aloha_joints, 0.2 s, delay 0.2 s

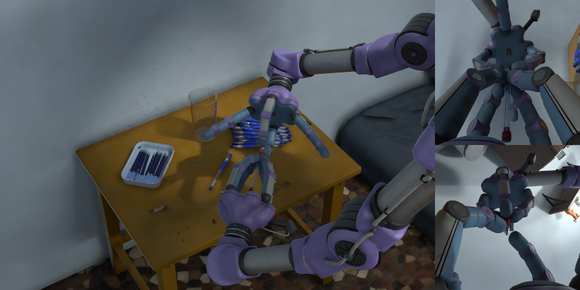R joints 34 3 30 117 -126 -75, 543 -47 233, -28 94 -22, -4 21 98, 13, tips 0 -16 163, 146 0 157, 0 16 162, -146 0 158. L joints 17 -1 33 143 -105 -61, 532 -11 223, 25 -94 24, -56 -35 -75, 3, tips 0 11 178, 10 0 178, 0 -12 178, -12 0 178. Camera -64 1067 1420, 41 -61 -68, -85 -53 -3
[0.300, -0.026, 0.570, 2.490, -1.829, -1.056, 0.02, 0.000, 0.011, 0.178, 0.010, 0.000, 0.178, 0.000, -0.012, 0.178, -0.012, 0.000, 0.178, 0.590, 0.053, 0.522, 2.050, -2.207, -1.303, 0.07, 0.000, -0.016, 0.163, 0.146, 0.000, 0.157, 0.000, 0.016, 0.162, -0.146, 0.000, 0.158]

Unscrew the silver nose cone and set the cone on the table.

[0.301, -0.026, 0.569, 2.491, -1.829, -1.057, 0.00, -0.002, -0.017, 0.157, -0.030, 0.000, 0.144, 0.000, 0.026, 0.148, 0.028, 0.002, 0.145, 0.582, 0.054, 0.539, 2.047, -2.202, -1.207, 0.07, 0.000, -0.016, 0.163, 0.145, 0.000, 0.158, 0.000, 0.016, 0.163, -0.145, 0.000, 0.158]
